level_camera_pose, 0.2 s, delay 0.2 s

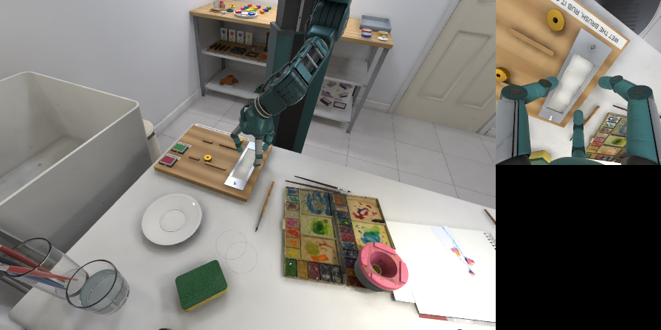R 43 476 513, 0 100 -1, 93 0 -37, 73, tips 0 -45 152, 39 22 152, -39 22 153. Base. Camera 539, 4 72 69, 100 -5 0
R511619378500600499593500463073t500500500i500500500m500500500 B500500500

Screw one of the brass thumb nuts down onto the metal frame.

R509617382497600496590501457066t500505500i495497500m505497500
